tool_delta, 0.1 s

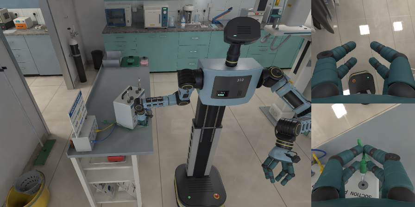R -95 1013 1100, 13 98 17, -35 21 -91, 0, tips 18 -6 131, 19 7 131, -19 13 131, -19 -12 131. L 489 728 449, -22 81 -54, -98 -17 13, 25, tips 19 21 131, 19 -21 131, -19 -21 131, -19 20 132. Base. Camera 1928, 0 60 80, 100 1 0

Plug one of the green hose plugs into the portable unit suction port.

R490499500500500500500t500532477i500457463m500457466r500543465 L500500500500500500500r500500500 B500500500
